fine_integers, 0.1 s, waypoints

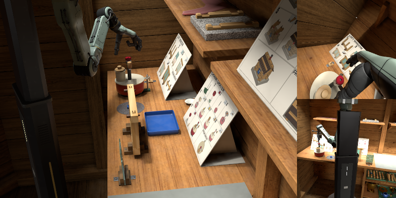R 489 320 266, 0 0 -100, 100 2 0, 115, tips 22 -13 148, 31 125 149, 8 126 150, -14 48 82. Base. Camera -329 -1539 954, 40 80 -44, 88 -47 -4
48889,31973,26625,21927,22476,1,11520,2154,-1278,14761,3113,12514,14874,797,12623,15004,-1360,4840,8176,0,0,0

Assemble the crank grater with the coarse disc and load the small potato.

48943,32010,26561,21943,22440,54,11419,1927,-772,14864,3113,12066,14974,797,12376,15001,-1354,4872,7965,-8,0,-3
